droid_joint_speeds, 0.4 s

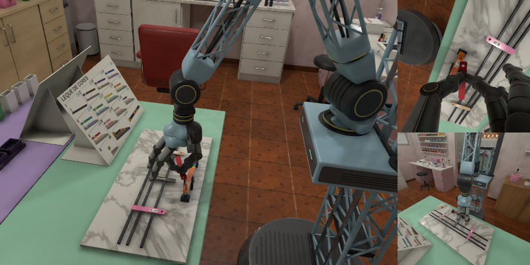R joints -23 27 -4 124 4 28 -6, 561 178 120, 1 0 -100, 92 38 1, 0, tips 0 -10 175, 30 94 176, 0 9 178, -30 95 176. Torso joints 516. Camera 421 944 778, 10 -82 -56, -99 -15 5

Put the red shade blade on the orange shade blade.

[-0.15, -0.03, -0.18, 0.10, 0.19, -0.04, 0.59, 1.00, 0.000, 0.000, 0.000, 0.000, 0.000, 0.000, 0.000, 0.000, 0.000, 0.000, 0.000, 0.000, 0.000]
